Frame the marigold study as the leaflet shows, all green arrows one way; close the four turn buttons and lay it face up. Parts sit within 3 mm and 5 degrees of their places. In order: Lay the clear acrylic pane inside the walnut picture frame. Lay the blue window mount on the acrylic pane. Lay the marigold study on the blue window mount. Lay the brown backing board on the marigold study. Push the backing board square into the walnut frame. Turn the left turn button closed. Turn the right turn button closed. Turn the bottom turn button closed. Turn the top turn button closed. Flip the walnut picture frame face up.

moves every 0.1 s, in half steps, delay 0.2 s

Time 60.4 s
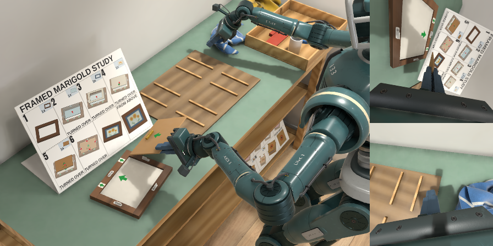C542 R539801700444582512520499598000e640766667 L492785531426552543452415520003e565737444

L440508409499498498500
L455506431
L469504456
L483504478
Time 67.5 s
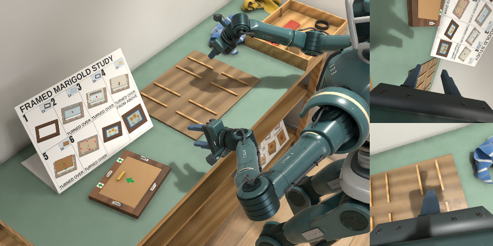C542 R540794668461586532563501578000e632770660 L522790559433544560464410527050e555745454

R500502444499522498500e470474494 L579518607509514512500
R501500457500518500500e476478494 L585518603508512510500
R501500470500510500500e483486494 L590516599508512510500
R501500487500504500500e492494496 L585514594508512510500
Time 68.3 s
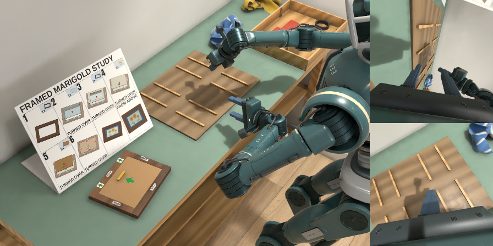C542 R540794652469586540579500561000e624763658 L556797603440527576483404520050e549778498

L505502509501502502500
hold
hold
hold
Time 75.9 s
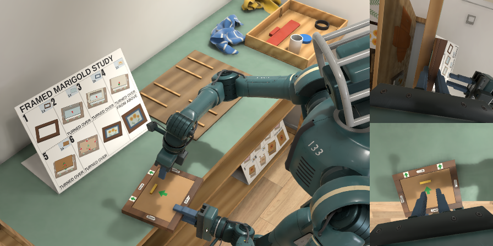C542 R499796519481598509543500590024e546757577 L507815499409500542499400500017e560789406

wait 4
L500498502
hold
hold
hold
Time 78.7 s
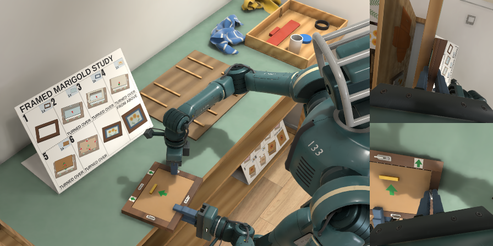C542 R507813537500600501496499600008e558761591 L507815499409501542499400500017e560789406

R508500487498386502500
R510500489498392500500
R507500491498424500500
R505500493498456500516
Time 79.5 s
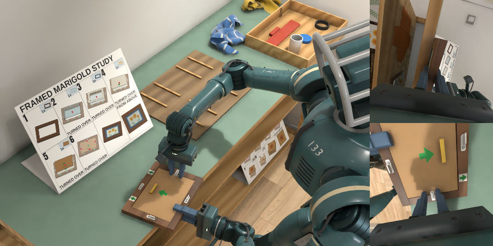C542 R509813533499600501407499538024e556757592 L507815500409501542499400500017e559789406

R500486500
R498474498500504500500
R493476481500520500500
R485486460500542500500
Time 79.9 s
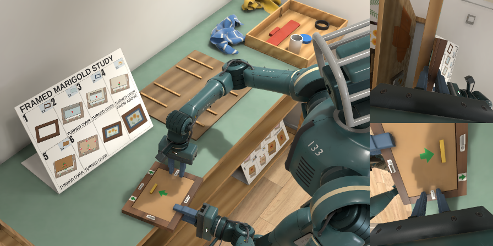C542 R509811533499600500408499538024e556756592 L507815500409501542499400500017e560789406

R478494440500566498500
R472496427500582500500
R471498421500586500500
R471500421500588500500
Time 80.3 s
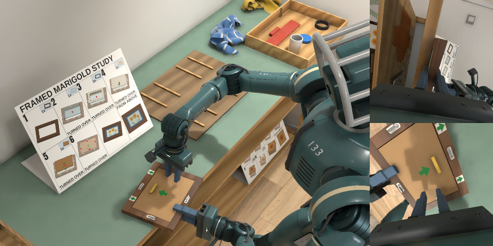C542 R505808524500600500428500569024e551757585 L507815500409500542500400500017e560789406

R470500423500590500500
R470498423500590500500
R471498421500590500500
R470502423502586500500
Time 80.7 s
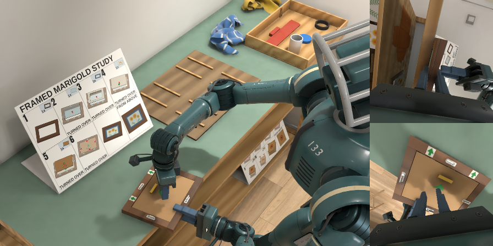C542 R499808507500600500485500599024e544760569 L507815500409500542500400500017e560789406

R475512434502564502500
R479522447500540502500
R490524472500518502500
R495520489500506500476
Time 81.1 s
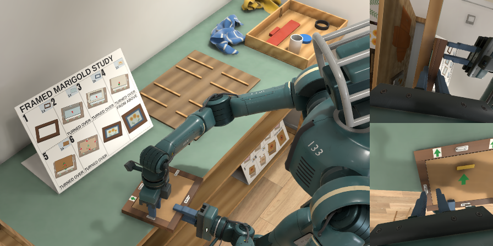C542 R493809492500600501538499593024e540760551 L507815499409500542500400500017e559789406

R500512500
hold
hold
hold
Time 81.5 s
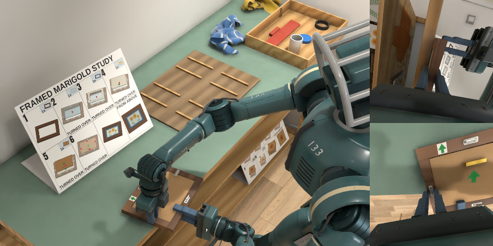C542 R492813490501600501543499590011e540761546 L507815499409500542500400500017e560789406

hold
R498500500498494502500
R500500502498470502500
R501500504500442500500
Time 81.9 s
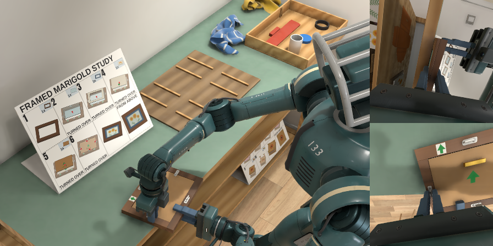C542 R492813490500600501542499591008e540761547 L507815499409500542500400500017e560789406

R501498508500414500500
R501498510500394500500
R496500512500384500500
R495500509498384500500
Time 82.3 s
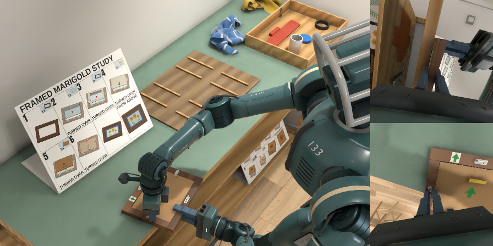C542 R492813491500600500495500600008e539760549 L507815499409501542499400500017e560789406

R493500509498386500500
R491500507498392502500
R494500503500424502500
R496500499500458500516
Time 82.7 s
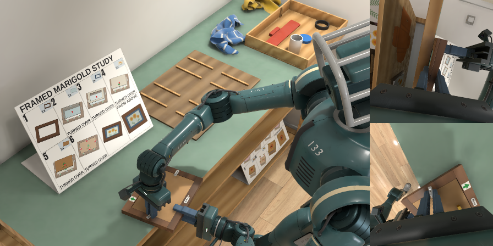C542 R490813494500600500417500555008e538755551 L507815499409500542500400500017e560789406

R498498500500482500500
hold
R500500502
hold
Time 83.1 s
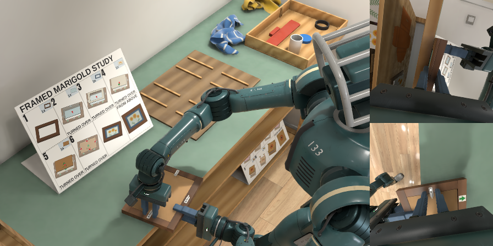C542 R490813494500600500407499538024e538754551 L507815499409501542499400500017e560789406

hold
R500486500
R504474503
R521474511
R541484522500502500500e510510546
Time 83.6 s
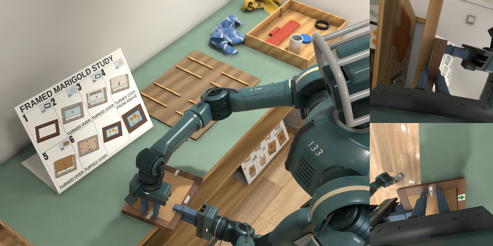C542 R490811494499600500407499538024e538754552 L507815499409500542500400500017e560789406

R564492535500504500500
R579498543500504498500
R582500546500504498500
R581502544500504498500
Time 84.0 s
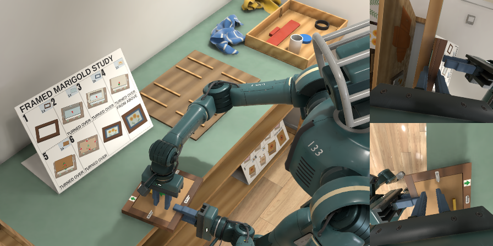C542 R500808499499600500408499540024e539755561 L507815499409500542500400500017e560789406

R566512535500504498500
R549524525
R526526514
R509520505500500500476
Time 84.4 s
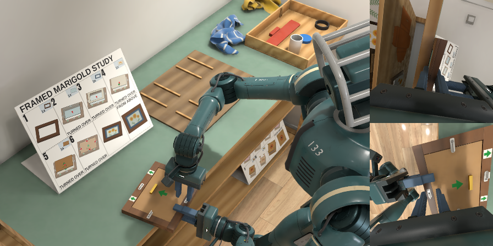C542 R516809507499600500409499542024e545758575 L507815499409501542499400500017e559789406

R500512500500500500500
hold
hold
hold
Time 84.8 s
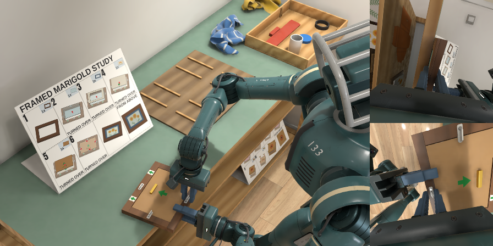C542 R518813509499600500409499542011e547760577 L507815499409500542500400500017e559789406

hold
R502500498500496500500
R500500500500472500500
R496500501500442498500
R492500501500412498500
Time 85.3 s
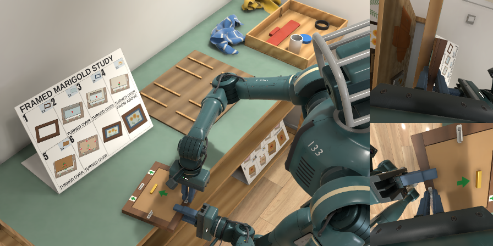C542 R517813509499600500409499542008e547760577 L507815499409500542500400500017e560789406

R490500499500392500500
R488500496498386500500
R489500494498382500500
R489500490500384500500
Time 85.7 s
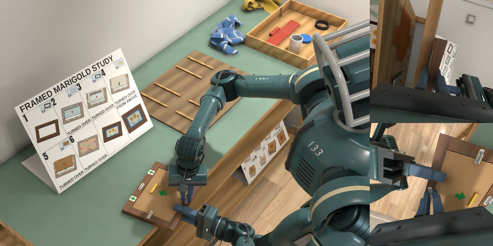C542 R516813509500600501401500485008e546757577 L507815499409500542500400500017e560789406

R491500491500394502500
R495500491498424500500
R497500495498460500510
R498500498500482500505
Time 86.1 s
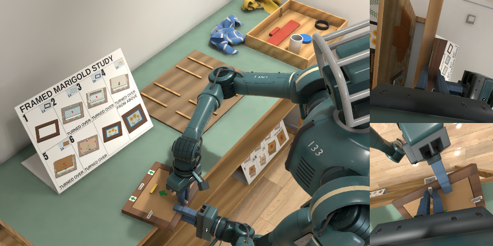C542 R514813508500600501445500416008e544753576 L507815499410500543500400500017e559789405

hold
hold
R500500498
hold
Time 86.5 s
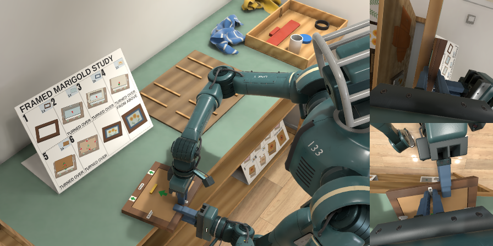C542 R513813507500600501463501407008e543752575 L507815499409500542500400500017e559789405

hold
hold
R500496502
R500486502
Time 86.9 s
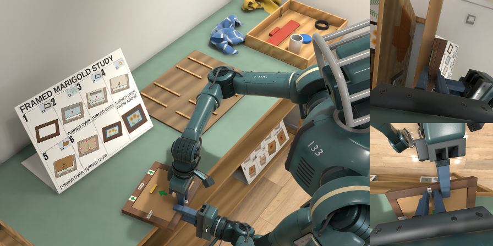C542 R513813507500600500462500407013e543752575 L507815500409501542499400500017e559789406

R496474501500504500500
R481476505500526500500
R464484513500554500511
R445492519500582500500
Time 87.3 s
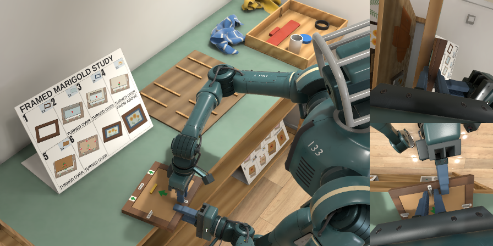C542 R513809507500600500459500409013e543751575 L507815500409501542499400500017e559789406

R434496523500598500500
R430500524500606500500
R430500524500608500500
R428500524502608502500
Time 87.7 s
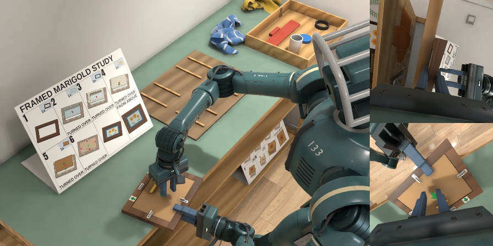C542 R501808512500600500414500450024e542750574 L507815500409500542500400500017e559789406

R432502525502602502500
R440512522500582502500
R451522517500558500500
R473524508500530500500
